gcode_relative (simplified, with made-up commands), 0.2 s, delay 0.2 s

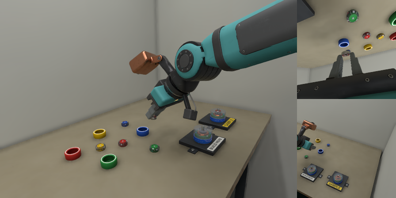R 526 -199 97, 65 -23 -73, 34 94 1, 20. Base. Camera 288 268 300, 46 -84 -28, -88 -46 -4

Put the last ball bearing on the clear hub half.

G91 G1 X-42.4 Y-15.6 Z0.3 A-0.1 B0.0 C-3.7 S12.5
